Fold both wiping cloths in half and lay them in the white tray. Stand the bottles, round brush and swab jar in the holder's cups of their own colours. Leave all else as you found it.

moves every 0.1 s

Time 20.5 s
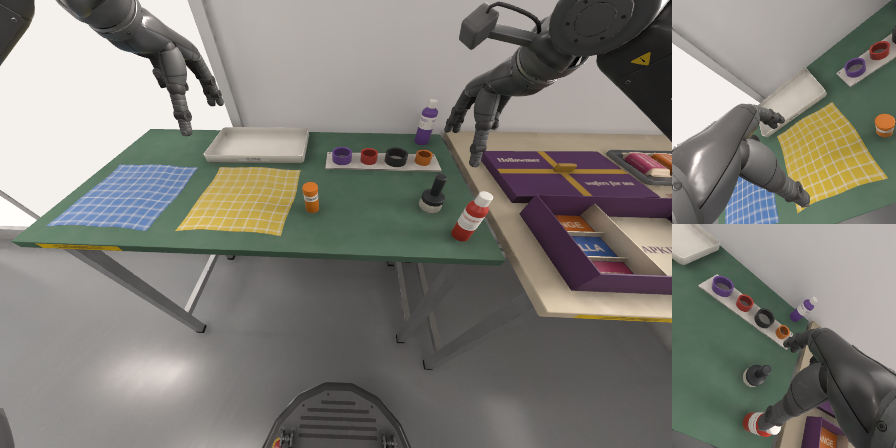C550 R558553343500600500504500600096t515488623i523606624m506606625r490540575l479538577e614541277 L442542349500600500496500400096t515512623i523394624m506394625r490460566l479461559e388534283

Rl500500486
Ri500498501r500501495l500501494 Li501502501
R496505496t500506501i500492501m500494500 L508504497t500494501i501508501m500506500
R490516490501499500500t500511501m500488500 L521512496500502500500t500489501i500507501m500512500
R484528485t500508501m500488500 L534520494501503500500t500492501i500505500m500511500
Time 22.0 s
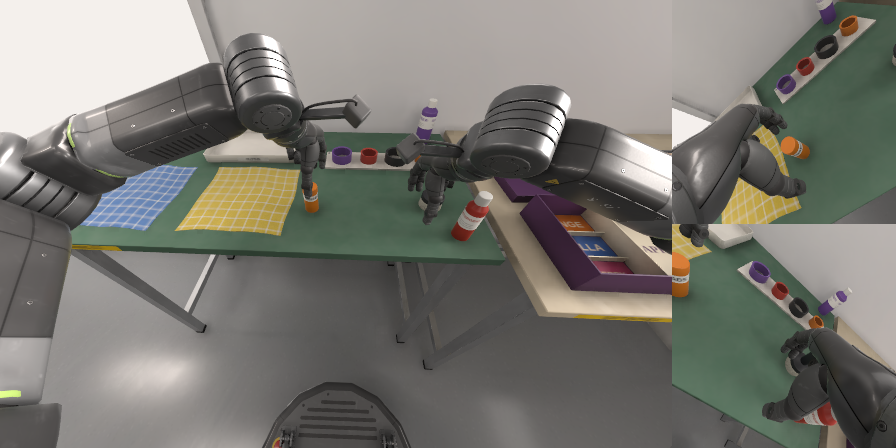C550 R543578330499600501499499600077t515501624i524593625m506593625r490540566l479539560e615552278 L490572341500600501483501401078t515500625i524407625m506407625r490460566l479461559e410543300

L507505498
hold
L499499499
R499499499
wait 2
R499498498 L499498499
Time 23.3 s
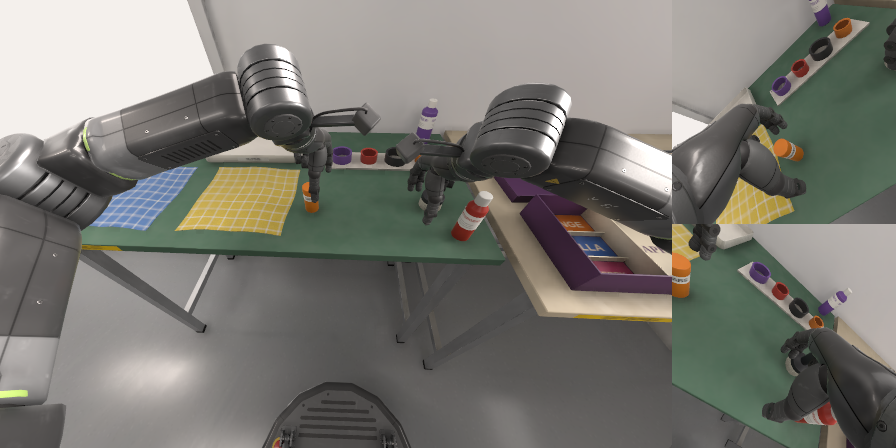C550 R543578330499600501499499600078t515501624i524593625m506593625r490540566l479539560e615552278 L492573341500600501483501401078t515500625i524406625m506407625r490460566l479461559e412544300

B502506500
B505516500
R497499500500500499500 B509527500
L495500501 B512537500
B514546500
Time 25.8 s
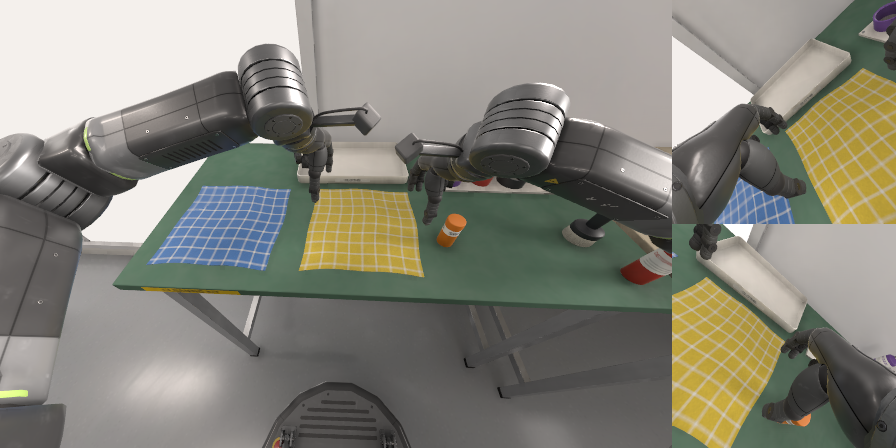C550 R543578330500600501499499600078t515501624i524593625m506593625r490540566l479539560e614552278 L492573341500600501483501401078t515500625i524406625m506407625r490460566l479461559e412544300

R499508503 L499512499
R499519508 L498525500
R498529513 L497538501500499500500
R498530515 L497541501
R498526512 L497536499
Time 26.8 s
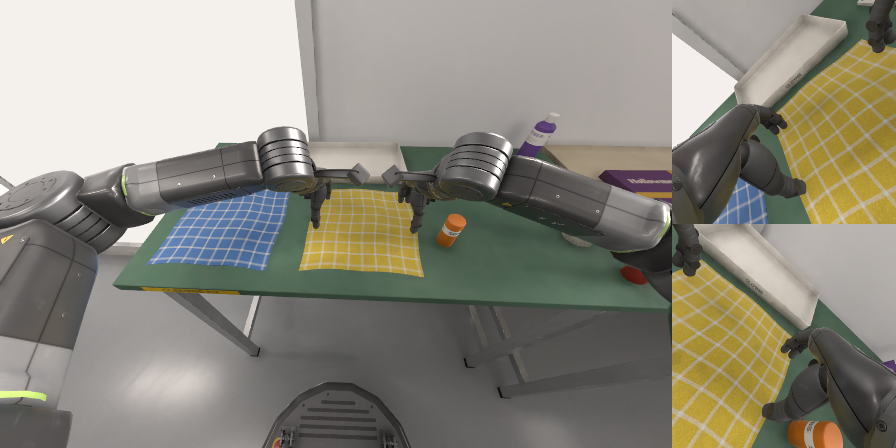C550 R542594337500600501499499600078t515501624i524593625m506593625r490540566l479539560e613559279 L491594341500600501484501401078t515500625i524406625m506407625r490460566l479461559e409556300

R499510499 L499510499e499503499
R499521500 L499521499e498508499
R500525499500499500500 L499525499
R500520499 L500519499
R500510499 L500510499
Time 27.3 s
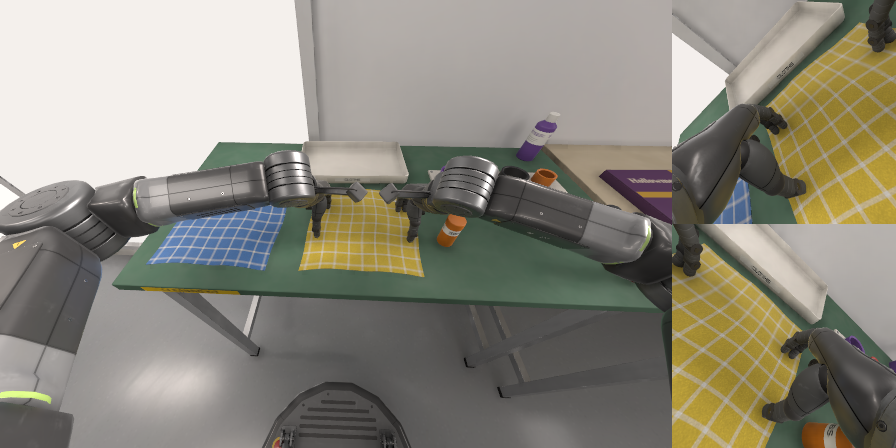C550 R542602337500600501499499600078t515500624i524593625m506593625r490540566l479539560e614563277 L491602341500600501484501401078t515500625i524406625m506407625r490460566l479461559e409559299

hold
Lm501500500
Rm501501500 L500503499
hold
R499503499t500506500i500495500m500495500 Lt500496500i500506500m500505500
R498501499 L501501498
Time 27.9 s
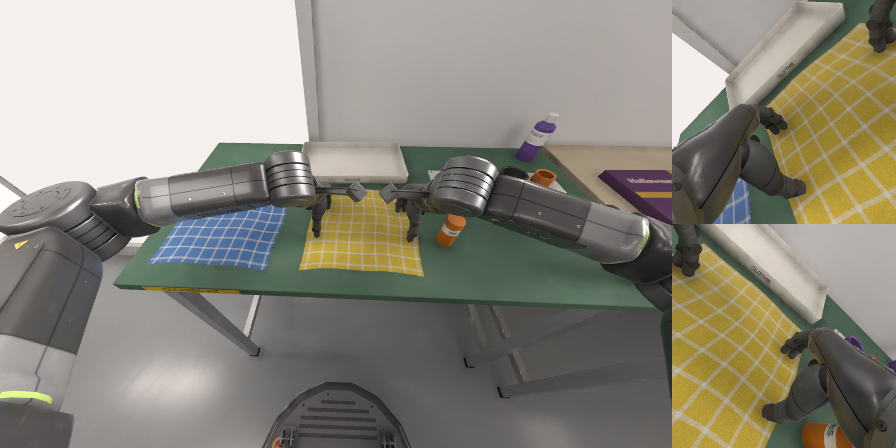C550 R542602338500600501499499600076t515500624i523591625m506592625r490540566l479539560e614564278 L491602342500600501484501401077t515500624i524410625m506407625r490460566l479461559e409559300

R497500499i500495500 L502500498i500506500m500505500
Rt501507500i500495500m501495500 Lt501495500i500506500m501505500
Rt501507500i500495500m501495500 Lt501495500i500506500m501505500
Rt501507500i500495500m501495500 Lt501494500i500506500m500505500
Rt501507500i500495500m500495500 Lt501494500i500505500m500505500
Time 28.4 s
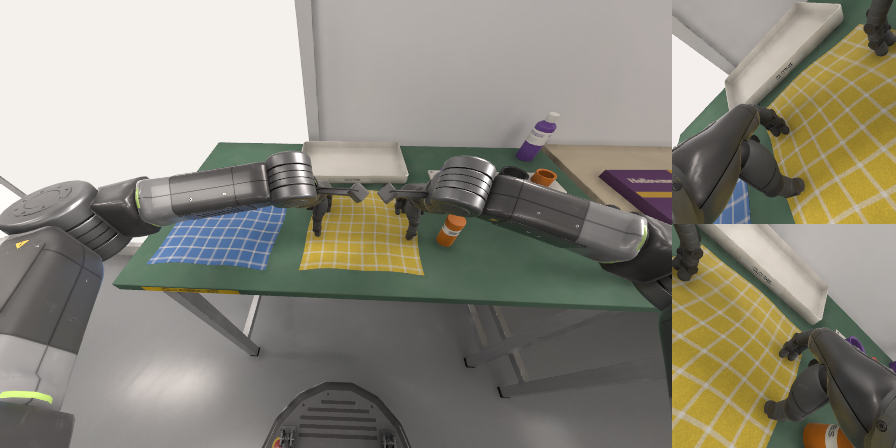C550 R542602338500600501498499600065t514505624i523583625m507587625r490540566l479539560e613563278 L491602341500600501484501401066t514496624i524419625m506412625r490460566l479461559e409559300

Rt501507500i500495500m500495500 Lt501494500i500505500m500505500
Rt501507501i500495500m500495500 Lt501494500i500505500m500505500
Rt501507501i500495500m500495500 Lt500493500i500505500m500505500
Ri500495500m500495500 Li500505500m500505500
Ri500495500m500495500 Lt500493500i500505500m500505500
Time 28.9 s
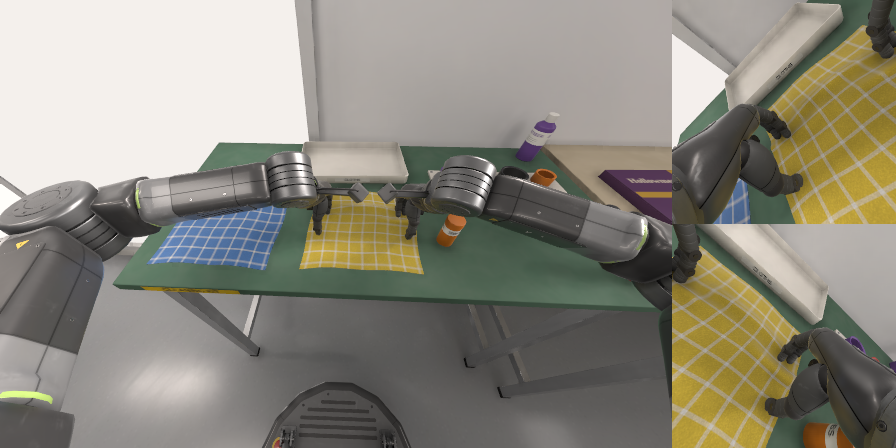C550 R542602338500600501498499600055t514508624i523576625m506581625r490540566l479539560e613563278 L491602341500600501484501401055t514492624i524426625m506417625r490460566l479461559e409559300

Ri500495500m500495500 Li500504500m500505500
Ri500495500m500495500 Lt501494500i500504500m500505500
Ri500495500m500495500 Lt501494500i500505500m500505500
Rt501501500i500495500m500495500 Lm500505500
Ri500495500m500495500 Lt500494500i500505500m500505500
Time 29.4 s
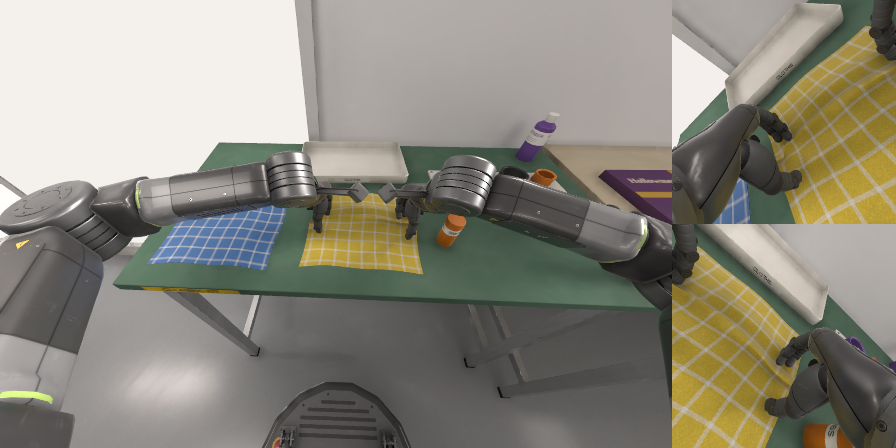C550 R542602338500600501498499600049t514507624i524568625m507575625r490540566l479539560e613563278 L491602341500600501484501401046t515487624i524430626m506424625r490460566l479461559e409559300

Ri500495500m500495500 Lt500494500i500506500m500505500
Ri500495500m500495500 L500501499m500505500
R499501498t501502500i500494500m500495500 L501501498500500500500t500495500i500507499m500505500
Ri500494500m500495500 L501501498t500495500i499502499m500505500
Ri500493500m500494500 Lm500505500
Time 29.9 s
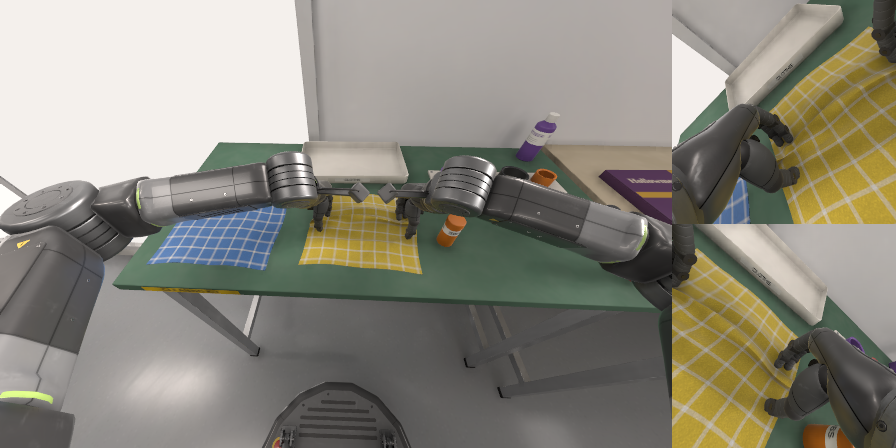C550 R542602338500600502499498600044t515507624i524564626m507569626r490540566l479539560e613563278 L492602341500600501484501401034t514482624i524434625m506431625r490460566l479461559e409559300

Ri500496499m500494500 Lt501495500m500505500
Ri500497499m500494500 Lt501494500m500505500
Rm500494500 Lm500505500
Rm500494500 Lt502493500m500505500
Rm500494499 Lt502498500i500499500m500505500
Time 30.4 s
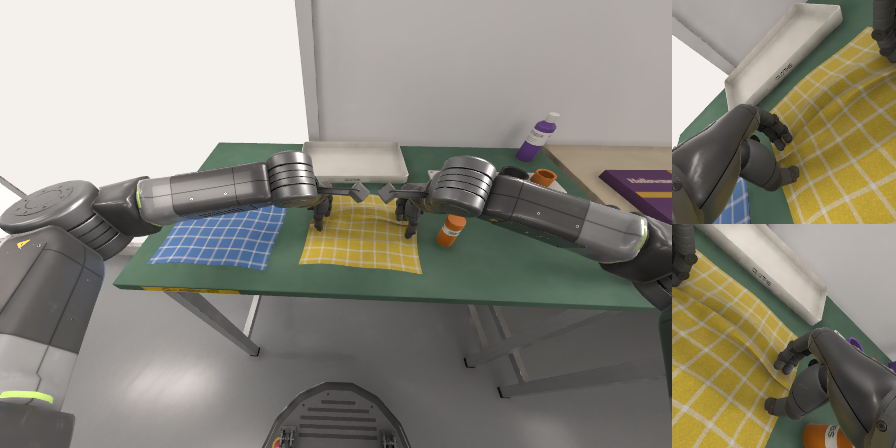C550 R542602338500600502499498600038t515508624i524561626m507562626r490540566l479539560e613563278 L492602341500600501484501401030t513481625i523433625m506438625r490460566l479461559e410559300

Rt500506500i499497499m500497499 Lm500505500
R499501498t500511500i499495499m499496498r500500499l500500499 Lm500505500
Rt501516499i499493498m499495497r500500497l501500497 Lm500506500
Rt501518498i499493498m499494497 L500501499m500506499
Rt502517498i499494499m500495499r500500497l501501497 Lm500504499
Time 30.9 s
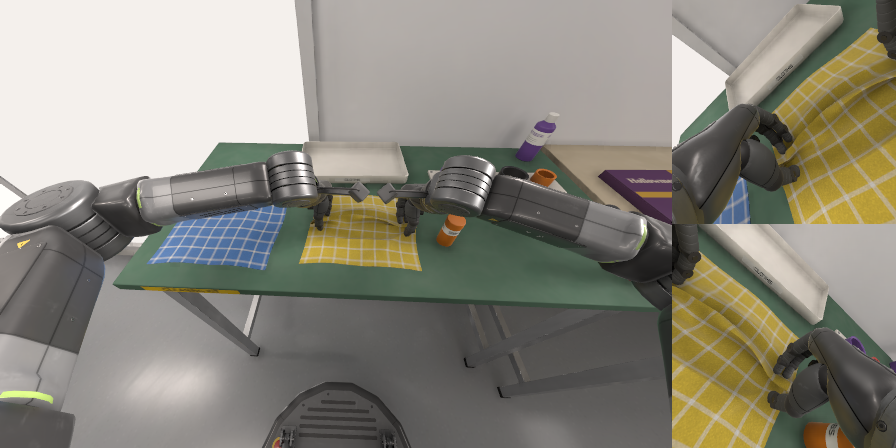C550 R541602338500600501498499600019t515520624i523553624m506555623r490540563l479539557e613563279 L492602342500600501484501401027t514480625i523433625m506445626r490460566l479461559e410559300

Rt501513498i500495499m500495499r500500497l501500497 Lt501492499i500502500m500503498
R499499500t501510499i500495500m500495500l500500498 L500500499t501487498i500504499m500503498r500499498l500499498
R499498500t500508499i500496500m500495500r500500497l500500498 L500499499t502483497i500506499m499505498r500500497l500500497
Rt500506499i499496500m500495500l500500498 Li500505499r500500497l501500497
Rt500506499i499495499m500495499r500501497l500501498 Lt501491498i500504499m500504499r500500497l501499498
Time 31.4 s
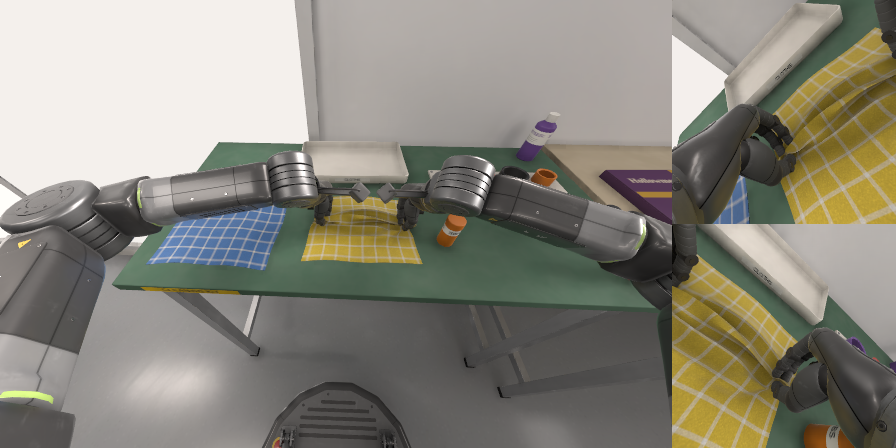C550 R541602338500600501498499600002t516531622i523547624m506548623r490540559l479540554e613563278 L492602341500600501484501401007t516466622i523438624m506450623r490460563l479461556e410559300

Rt500506499i499495499m500495499l500501498 Lt500495499i499504500m500504499r500500497l501499498
Rt500507499i499495498m500495499 Lt500496499m500504499r500500497l500500498
Rt500508499i499495498m499494499r500501499l500501499 Lt500495499i500503500m500505499r500500497l500500498
Rl500501499 Li500503499m500506498l500500498
Rt501509498r500501499 Lt500494498i500503499r500499497l500499498
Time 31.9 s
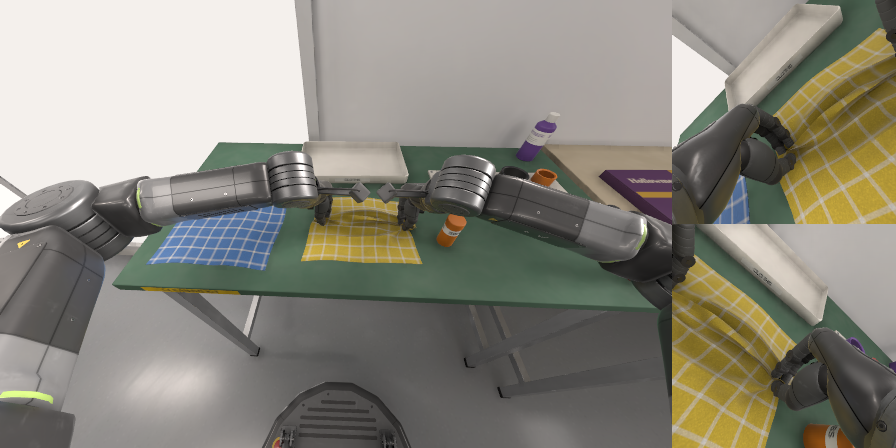C550 R541602338500600501498499600000t516531623i523545624m506545624r490541557l478541551e613563278 L492602341500600501484501401002t517464623i523443624m507451624r490460559l479460553e410559300

Rt501510497r499501499 L500499499t500493498m499506497l500499498
R499500499r499501499 Li500502500
Rr500501499 Lr500499499l500499499
Lt499492498m499507498
Lr500498499
Li500502500m499507497
R499499499 Lt500491498m499507497
R499493499 L499493499t500490497i500502499r499499500
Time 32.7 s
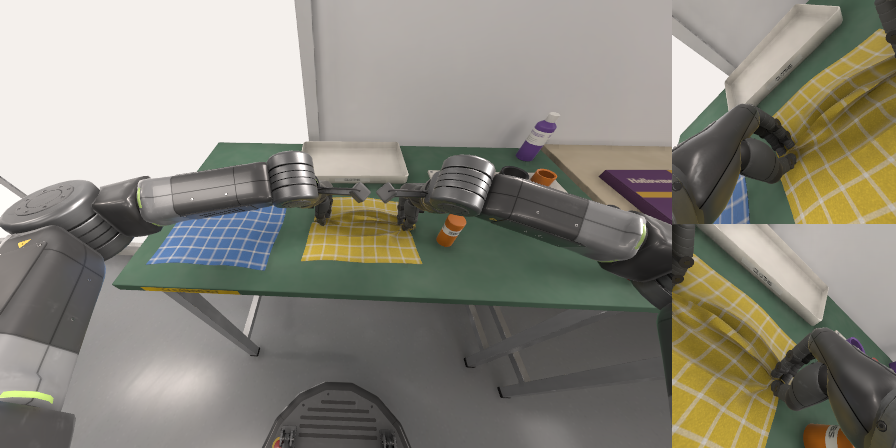C550 R541602338500600501498499600000t516532623i523545624m505545624r490543556l478541551e613563278 L492602341500600501484501401000t517464623i523446624m506452626r490457556l478458551e410559300

R499485499 L499485499i500502499
R500478499 L500478499m499508496
R500476498 L500476499
R500482499 L500482499
Li499502500
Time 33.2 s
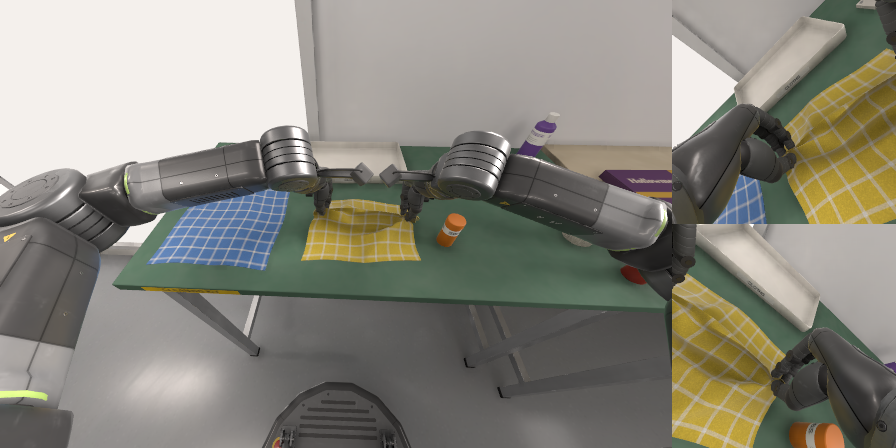C550 R541593338500600501498499600000t516532623i523545624m505545624r490543556l478541551e613559279 L492593341500600501484501401000t517464623i523447623m506453626r490457556l478458551e410555300

Lt499490497
hold
hold
hold
R499496499 L499496499
R499485499 L499485499e501490500
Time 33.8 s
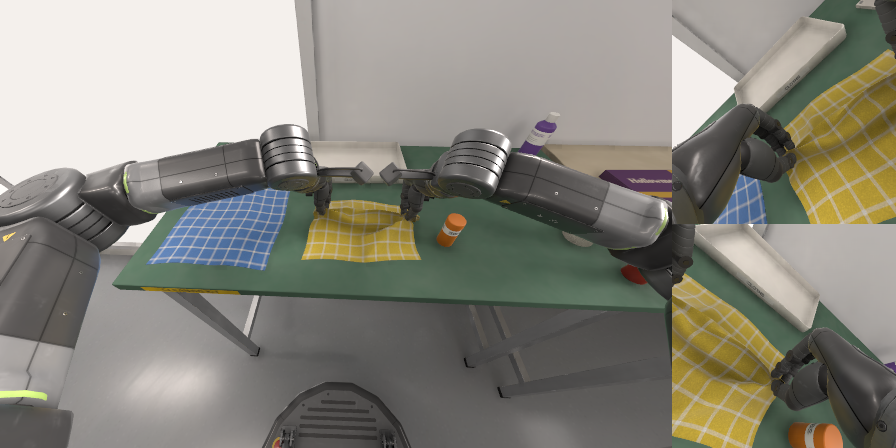C550 R541592337500600501498499600000t516532623i523545624m505545624r490543556l478541551e612559279 L492592341500600501484501401000t517464624i522447624m506453626r490457556l478458551e410555300

R500472499 L499472500e503483501
R500458499 L500457499e504476501
R499449500 L500450500e506474501
R498446507 L499447507
R498452517502500500500 L498452517502499500500
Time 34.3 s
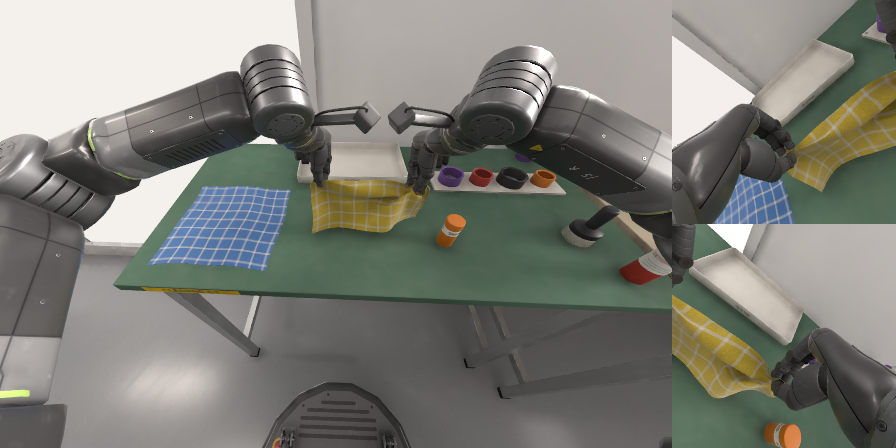C549 R541570340500600502499498600000t516532623i523545624m505545624r490543556l478541551e610550282 L492571344500600502484502401000t517464624i522447624m506453626r490457556l478458551e412544301

R496468534506499500500 L496467533506499500500
R495484549509499499500 L495484546509499500500
R495496556510498499500 L494496553510498500500
R495500557511498499500 L494500554511498499500e508504504
R495501557511499500500 L495501554511498499500e510503504
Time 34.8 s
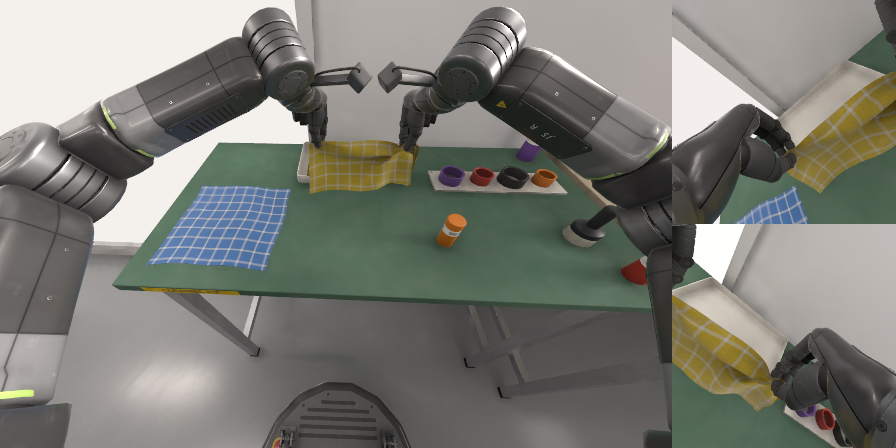C550 R539564363501599514496486599000t516532623i523545624m505545624r490543556l478541551e601547289 L490564365500599514486514402000t517464624i522447624m506452626r490457556l478458551e417541302

R494501557512499500500 L494500554512498499500
R495501557513499500500 L495502555512499499500
R496504556513499499500 L496504554513499500500
R498506553513499499500 L497505551513499500500
R499507549513499500500 L499506548513499500500
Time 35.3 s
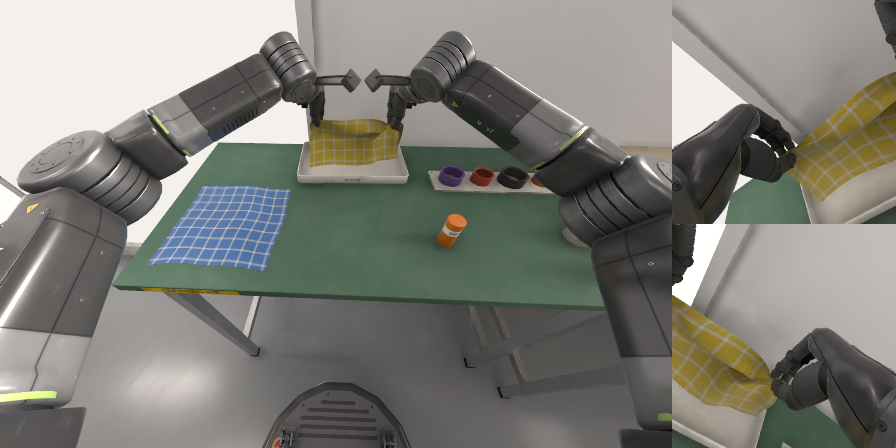C550 R537566395501594535494466594000t516532623i523545624m505545625r490543556l478541551e589549295 L488566396501594535489535407000t517463624i522447624m506452626r490457556l478458551e425545304

R500507546513500500500 L500507546513500499500e523510505
R500507545513500500500 L501508544513500499500i500502499e527509505
R500509544514500500500 L500508544514500500500
R500511541513500500500 L501510541513500500500
R500516527509500499500 L501516527509500500500
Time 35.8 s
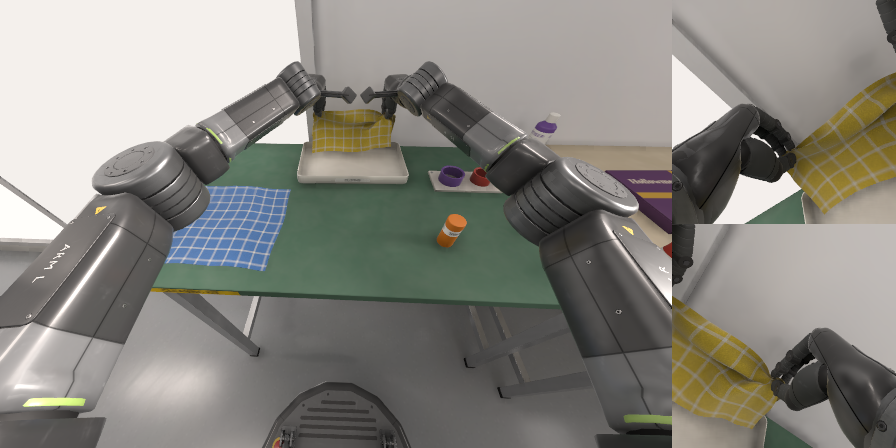C550 R538570418501585553494447585000t516532623i523546624m505545625r490543556l478541551e575553300 L489570419501585553489553416000t517463624i523448624m506452626r490457556l478458551e440550307

R500520510 L500521509
R500522491500500500500 L499522491499500500500
R500520479496500501500 L499520479496500500500
R500520472495500500500 L500519473495500500500
R499519472495500500500 L500519471495500500500e477508497
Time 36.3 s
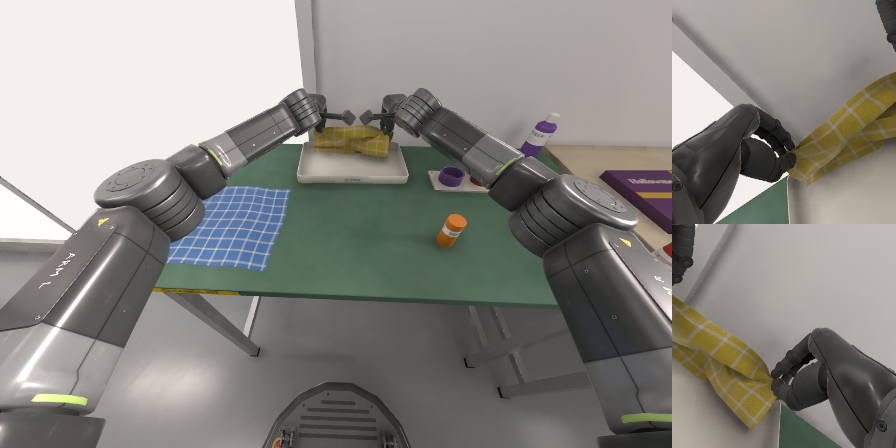C550 R538581411501586550493450586000t516532623i523546624m505545625r490543556l478541551e579559299 L489581413501587550489550414000t517463624i523448624m506452626r490457556l478458551e435556306

R499520472496500500500 L499520471496500500500e477508496
R499519472496500500500 L499520472496500500500
R500519472496500500500 L499519473496500500500
R500518474496500500500 L499518474496501500500
R500519476497500500500 L498518476497501500500
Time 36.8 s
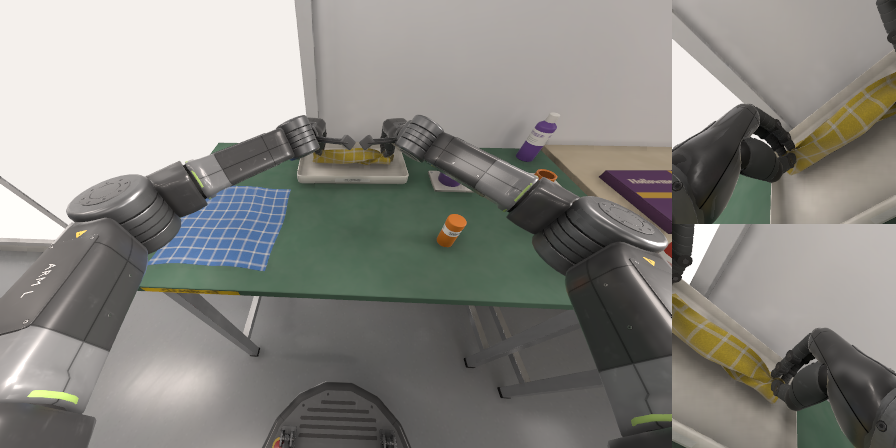C550 R537591398501590545494456589000t516532623i523546624m505545625r490543556l478541551e589564294 L488591399501589545489545411000t517463624i523448624m506452626r490457556l478458551e424561304

R500518477497500500500 L498518477497500500500
R501517479497500500500 L498518479497500500500t499490497
R501514482497500500500 L498515482497500500500e492504497
R500509489 L499509489
R500503495
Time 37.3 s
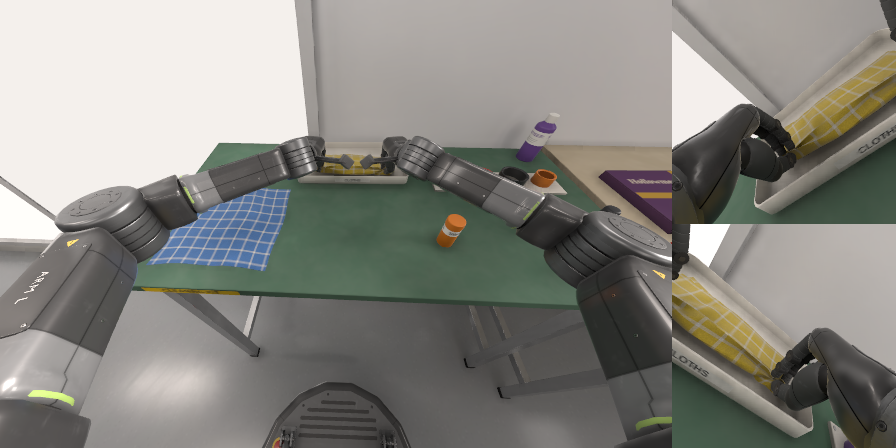C550 R538599390501591541494459591000t516532623i523546624m505545625r490543556l478541551e595568291 L487599391501591541489541410000t517463624i523448624m506452626r490457556l478458551e419564303

hold
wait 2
R501498498 L499498498
R501498497t500508498i499499499m501499498r500500501l500500501 L498498497t499492497i500499500m500504497r500501501l501501501
R502499497t500503500i501509502m501509500r500498506l501498503 L497499496t499499499i501495501m500494498r500502503l501502504
R502499496t499499501i501510500m501516501r500498505l501498505 L498499496t498505500i501491501m500487499r501503506l500501505
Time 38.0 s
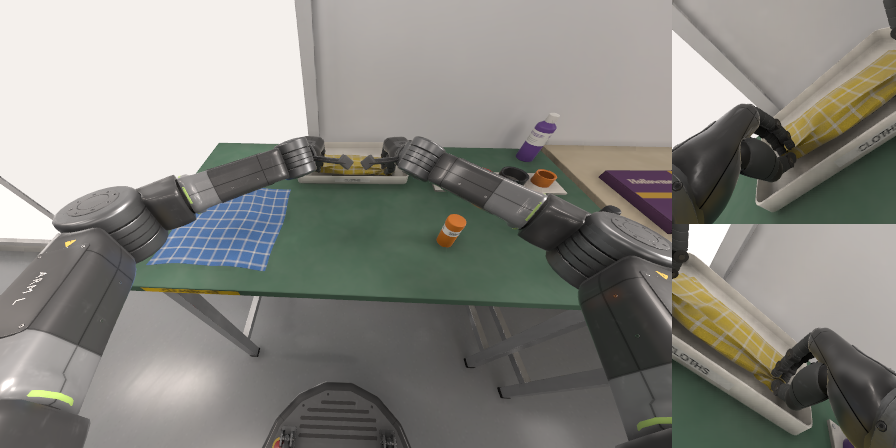C550 R538599389501591541494459591000t516533623i523548625m506548624r490542558l478541552e595568291 L487599391501591541489541409000t517462623i523445624m506450625r490458557l479459552e418564302

R501498495i501517502m500516501r500498508l501498507 L498498495t498507501i501492501m500486499r500502508l501502507
R501496494t499497501i500512500m500510501 L498496494m500490501l500501505
R500494492i500507500 L498494492i500498501m500496501r500499503
R500492490l500500501 L499492490r500500502l500500501
R499488489l500500501 L500488489r500500501
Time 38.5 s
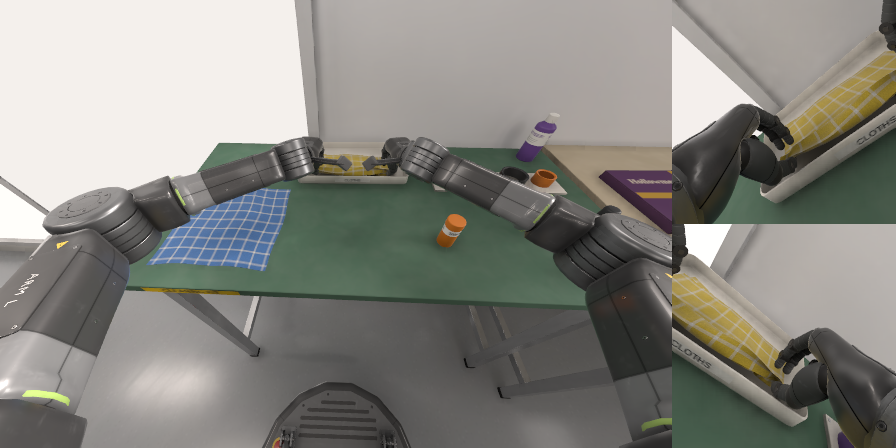C550 R539598387501591541494459591017t515531624i524563625m507563625r490540565l479539559e598568289 L486598388501591541489541409017t515469624i524437625m506437625r490460565l478461559e416564301

R500485490 L500485489
R500483492 L500483492
R500484494e501497500 L500484494
R499489496 L500489496
hold
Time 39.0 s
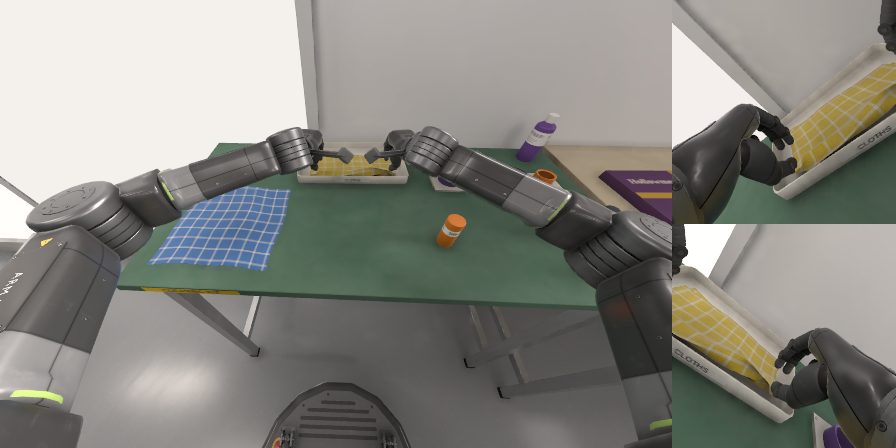C550 R539591383501591541494459591017t515531624i524563625m507563625r490540566l479539560e599566289 L486590384501591541489541409018t515469624i524437626m506437626r490460566l479461559e414561301

R499498499
hold
hold
hold
R492491495499500500500t500497500i500503501m500503500 L493491495499500500500t500503500i500497500m500498500
R482486490497500500500t500491500i500508501m500509500 L483486491497500500500t500508500i500492500m500492500
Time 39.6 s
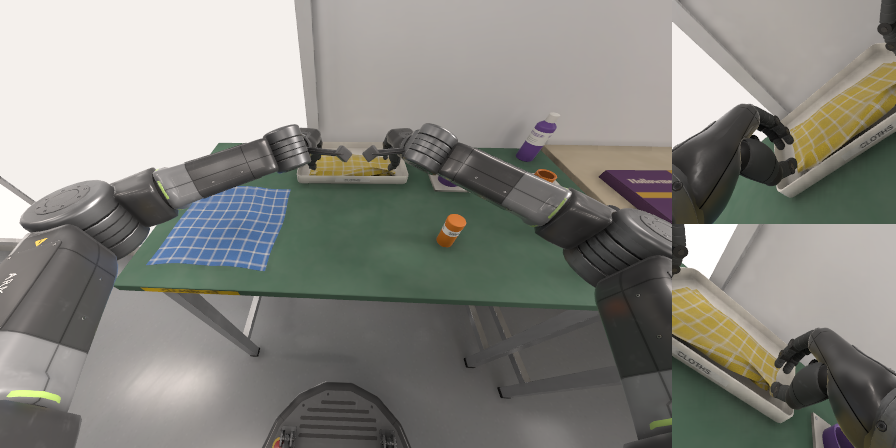C550 R538590382501592540494460591019t515530624i524564625m507564625r490540566l479539560e599565289 L485590384501591541489540409018t515470624i524437626m506436626r490460566l479461559e413560301

R467488482495500500500t500486500i500513500m500514500 L468488484495500500500t500513500i500486500m500487500e472490488
R457498477494501500500t500483500i500516500m500516500 L457497479494501500500t500517500i500483500m500483500e462493481
R451503474493501500500t500483500i500517500m500517500 L451503476493501500500t500518500i500483500m500483500e458496476
R450503474493501500500t500483500i500517500m500516500 L451504476492501500500t500518500i500483500m500483500e461497474
R451503474492501501500m500511500 L452503476492501500500e463497472
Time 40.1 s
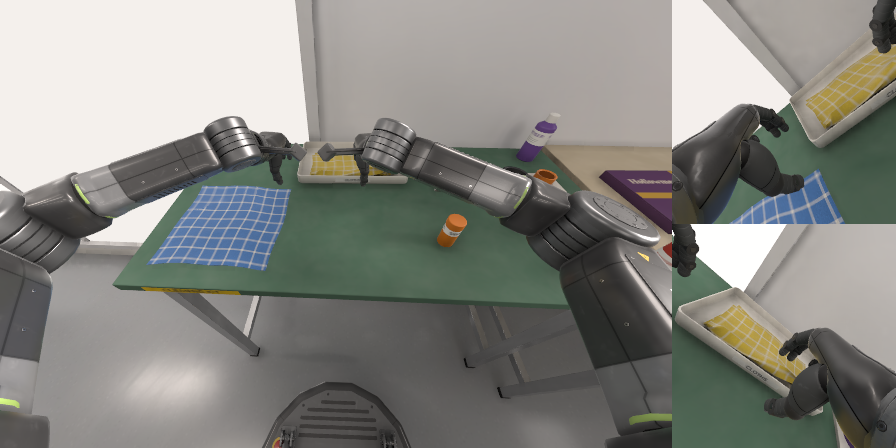C550 R515588370501596530495471595071t515504625i524590626m507590626r490540566l479539560e587563296 L463588373501596530488529405071t515496624i524410626m506410626r490460566l479461559e396557291

R452503474492501501500 L453503475492501500500e465496470
R453504474492501500500 L452504475492501501500
R452503474493501500500 L452503476492501501500
R452503474493500500500 L453503476493501500500
R452503474493500501500e459494506 L453503476493501500500
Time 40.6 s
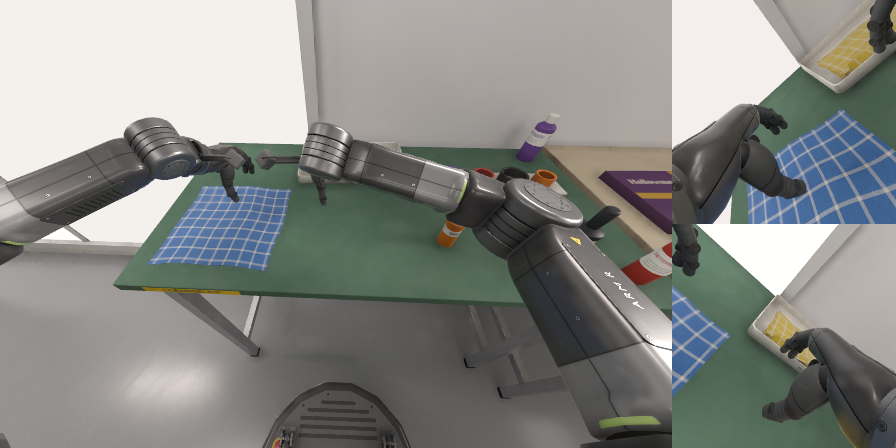C550 R492591359501598518497482598078t515500625i524593626m507593626r490540566l479539560e568562302 L441591361501598518486518403078t515500624i524407626m506407626r490460566l479461559e379556275

R453503474493501501500e457488505 L453503476492501501500
R453503474493501500500e456487502 L453502475492501501500
R454503474493501500500e456482500 L454503476492501500500
R455503475493500501500e458476497 L455502477493500500500
R463502480494500501500e465476496 L463502481494500501500
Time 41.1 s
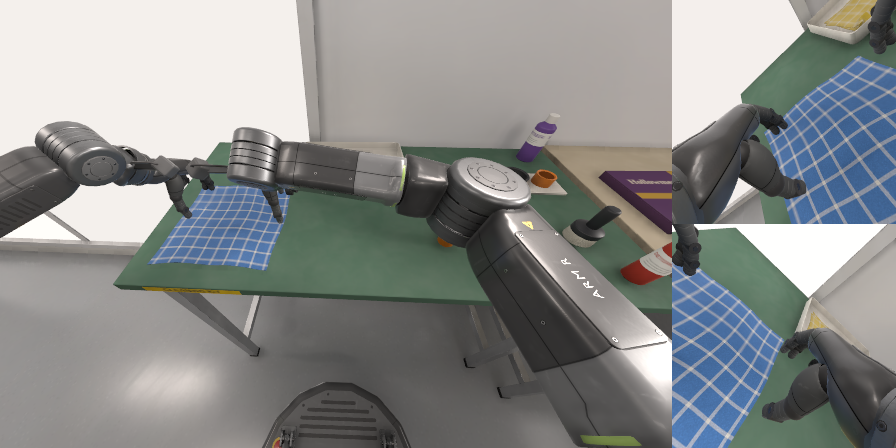C550 R466593345500600504498496600078t515500625i524593626m507593626r490540566l479539560e547554303 L415593348501600504485505401078t515500624i524407626m506407626r490460566l479461559e369554257

R473500485496500500500e473481495 L474501486496500501500
R487500491e484490497 L487501492
L496499497499500500500
R501499499500500501500
hold
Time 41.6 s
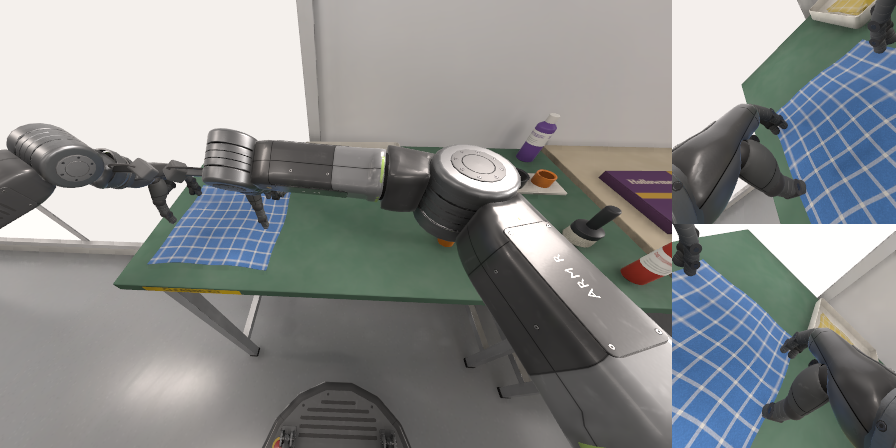C550 R461594342500600501498499600078t515500625i524593626m507593626r490540566l479539560e540548302 L409594346500600501484501401078t515500624i524407626m506407626r490460566l479461559e367554253

L501498499
hold
hold
R502498499 L502498499
hold
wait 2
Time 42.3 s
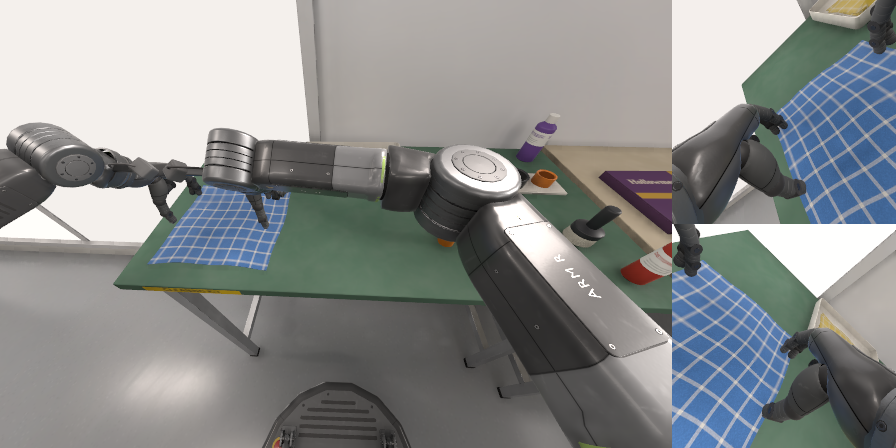C550 R461593342500600502498498600078t515500625i524593626m507593626r490540566l479539560e540548302 L410593346500600501484501401078t515500624i524407626m506407626r490460566l479461559e367554253

R502510500 L501510499
R502521500 L501520499
R501525500 L501524499
R501519499 L501518499
R501510499 L500510499
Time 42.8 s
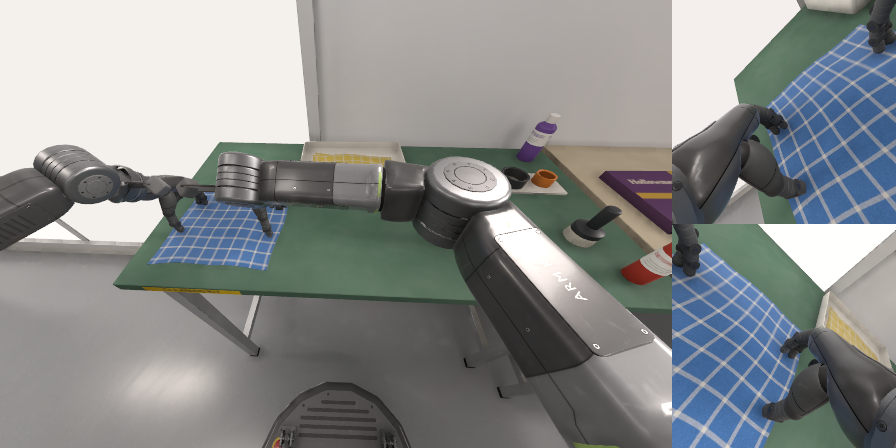C550 R461602342500600502498498600078t515500624i524593626m507593625r490540566l479539560e541553302 L410602346500600501484501401078t515500624i524407626m506407626r490460566l479461559e367556252

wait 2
L501501499
hold
Rt500504500i500496500m500495500 Lt500494500i500503500m500505500
R499501499 L502500499
Rt500505500i500496500
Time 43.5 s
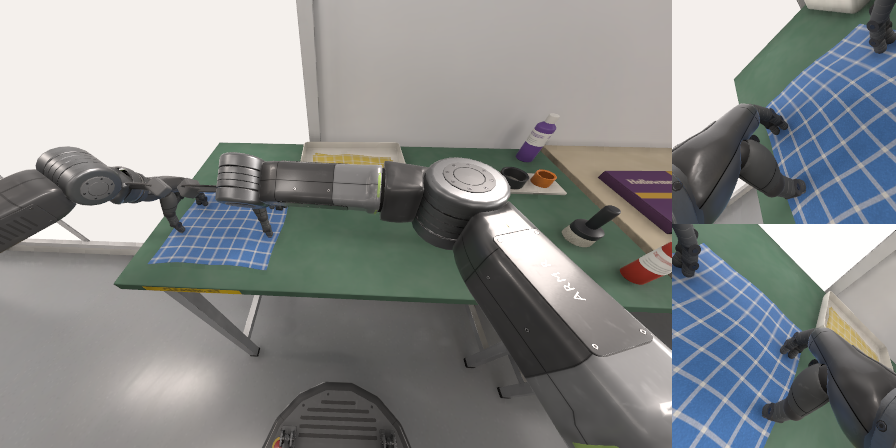C550 R461602343500600501498499600076t514500624i524590626m507592625r490540566l479539560e540553302 L410603346500600501484502401075t515498624i524409626m506408625r490460566l479461559e367556253

Rt501506500i500496500m500495500 L502500499t500494501i500503500m500505500
Ri500496500m500495500 Lt500494501m500505500
Rt501506500i500496500 Li500503500m500505500
Rt501507500i500496500m500495500 Lt501496500i500503500m500505500
Ri500495500m500495500 Li500503500m500505500
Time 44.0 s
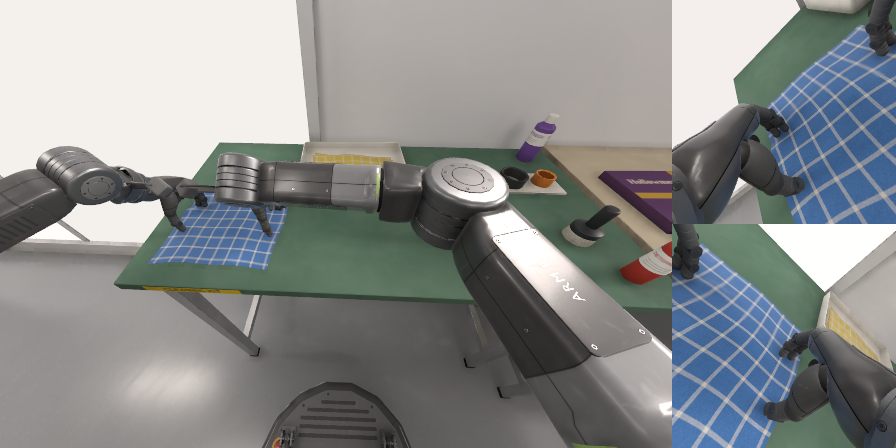C550 R461602343500600502498498600069t514503624i524584626m506589625r490540566l479539560e540553302 L410602346500600501484501401068t514496625i524413626m506413625r490460566l479461559e367556253

Rt501507501m500495500 Li500503500m500505500
Rt501507501i500495500m500495500 Lt501495500i500503500m500505500
Ri500495500m500495500 Li500503500m500505500
Rt501506500i500495500m500495500 Lt500495500i500504500m500505500
Rt501501500i500494500m500495500 Lt500495500i500504500m500505500
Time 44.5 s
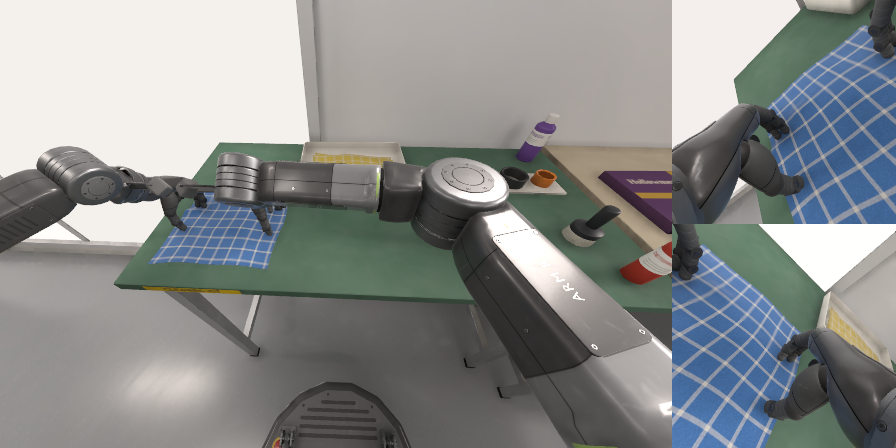C550 R460602342500600501498499600061t514505624i524577626m506585625r490540566l479539560e540553302 L410602346500600502484502401062t515494624i524418626m506417626r490460566l479461559e367556253

Rt501500500i500494500m500495500 Lt500494500i500504500m500506500
Ri500494500m500495500 Li500505499
Ri500494500m500495500 Lt501494500i500506499m500506499
R500501498i500493500m500495500 L501501498i500505500m500506499
Ri499493499m500495499 Lt501494500i500504500
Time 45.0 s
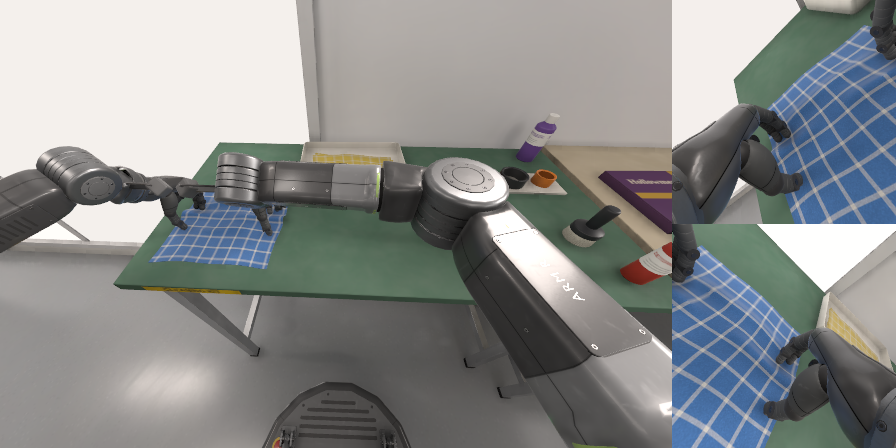C550 R461602343500600502498498600058t514503624i524571626m507581626r490540566l479539560e540553302 L410602346500600502484502401052t514491624i524425625m506422625r490460566l479461559e367556253

Ri499492499m500494500 L502501499i500504500m500505500
R500501498499500500500i499497499m500495500 Lt501494500i500505500
Rm500495500 Lm500504500
Rm500495500 Lt501494500i500504500m500505500
Lt501498500i500505500
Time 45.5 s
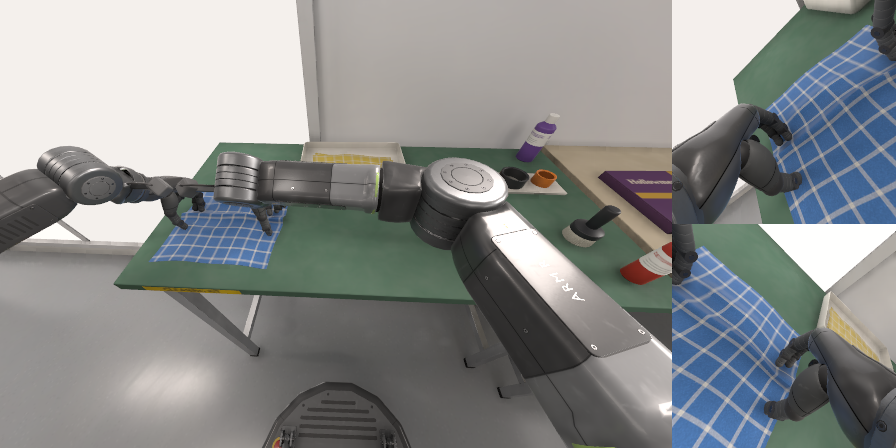C550 R460602343500600501498499600051t514504624i523566625m507574625r490540566l479539560e540553302 L410602346500600501484501401045t514489624i524430625m506430625r490460566l479461559e367556253

Rm500495500 Li500505500m500504500
Rt501506500i500499500m500498499 Li500506500m500505500
Rt501511500i500496499m499495498r500501498l500501498 Li500507499
Rt501516500i500494499m499493498r500500497l501500497 L502501498i500507499m500505500
Rt502516500i500494499m500494499l501500497 Li499502499m500505500
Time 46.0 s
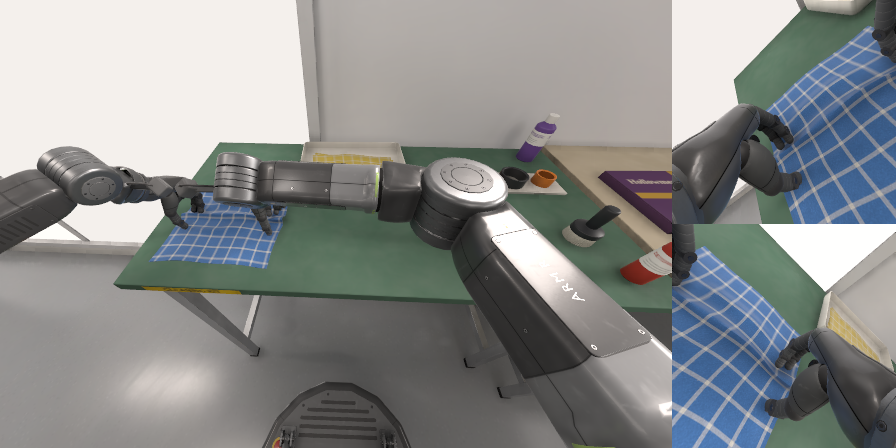C550 R460602342500600501498499600043t514508624i523563625m506569624r490540564l479539558e539553302 L410602346501600502485502401037t514489624i524437625m506436625r490460566l479461559e367556253

Rt502515499i499494499m500495499r500500497l501500497 Lm500505500
Rt502514498i499494499m500495499r500500497 Lm500505500
Rt501513498i500494499m500494499l500500498 Lm500505500
Rt501511499i500495500m500495500r500500497l500500498 Li500499500m500506499
R501500500t501510499i500496500m500495500l500500498 L501500498t501492500i500501500m500502499
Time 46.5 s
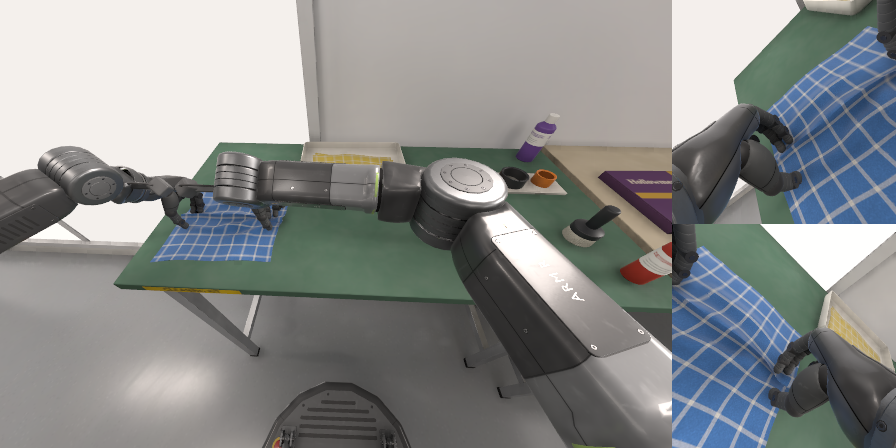C550 R460602342500600501498499600021t515521623i523554623m506561623r491540560l479539554e539553302 L410602346500600502484502401035t514488624i523436625m506442626r490460566l479461559e367556253

R501498500t501510499i500496500m500496500r499501497l500501498 L501499498t501487499i500504499m500503498r500499498l500500498
Rt501510499i500495500m500495500l500501498 Lt502482498i499506498m500504497r500500497l501500497
Rt500507499i499495500m500495500 Lt502484498i499506499m500505498r500500497
Rt500506499i499495499m500495499r500501499l500501499 Lt501489499i500505500m500505499r500500497l501499497
Rt500506499i499494499m500495499r500502499 Lt500494499i500504500m500504500r500500497
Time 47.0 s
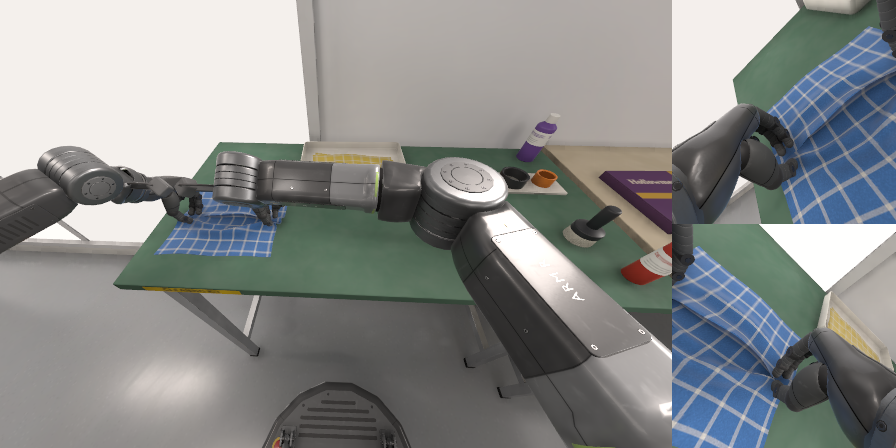C550 R460602342500600501498499600004t516532623i522548624m506554623r490541557l479541552e540553302 L411602346500600501484501401010t516471623i523443624m506448623r490460563l479461556e367556253

Rt500506499m500495499l500501499 Lt500494499i500505500m500504500r500500497l500500498
Rt500506499i499494499m500495500 Lt500495499i500505499m500505499r500500497l500500498
Rt500506499i499494498r500501499 Lt500495499i500504499m499505499l500500498
R500500499t500507498m499495499 Lt500495499i500504499m499505499r500499497l500499498
Rt500507499m499495499 L502499499i499503500l500499498
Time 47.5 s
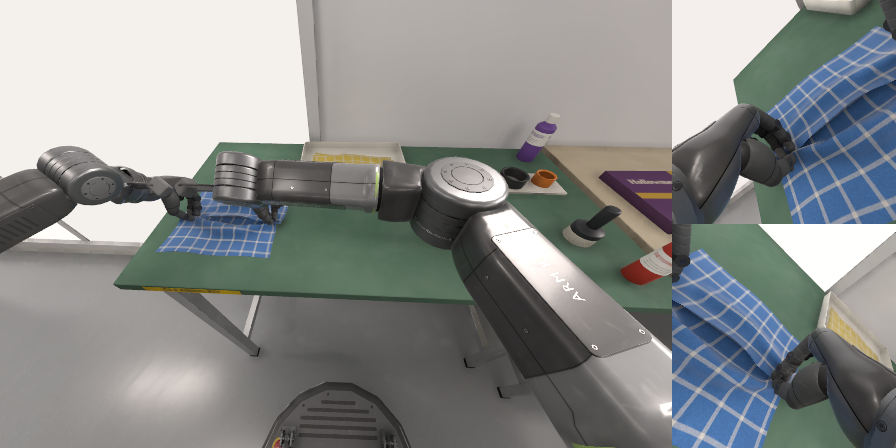C550 R460602342500600501498499600000t516535623i522543623m506550623r490543556l478542551e539553302 L411602346500600501484501401000t516465622i523449623m506454622r490460559l479460553e367556253

Rt500507498 Lt500496499i499503500m500504499
Rt501508498m500496499 Lt500495499i499503500m500504499r500499499l500499499
Rm500497499 Lt500494499i500503499m500504499
Li500503500m500505499r499499499
Rt501508498 Lt500493498i500504499r499499499
